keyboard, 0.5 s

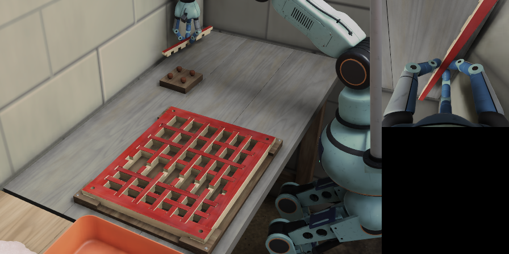R -14 825 1740, 0 100 -1, -80 0 61, 15, tips 0 -18 147, 11 9 145, -11 9 145. Base. Camera 889, 0 58 82, 100 0 0

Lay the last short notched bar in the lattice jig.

> a5 r22 s105 q14 l1 x15
